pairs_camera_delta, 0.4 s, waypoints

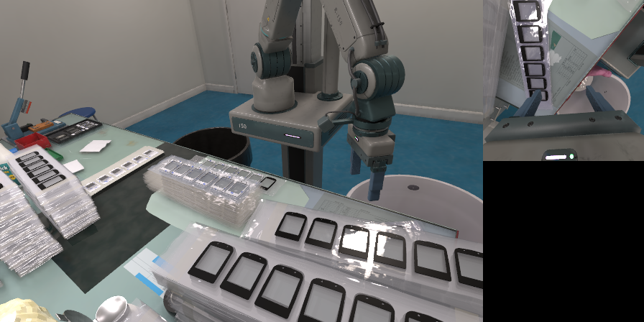R 266 44 613, 12 86 50, -3 -50 86, 88. Camera 1231, -12 -85 -52

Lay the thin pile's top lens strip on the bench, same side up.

position x=-41 y=+71 z=-12 rotation rx=+0.4 ry=+3.0 rz=+1.8
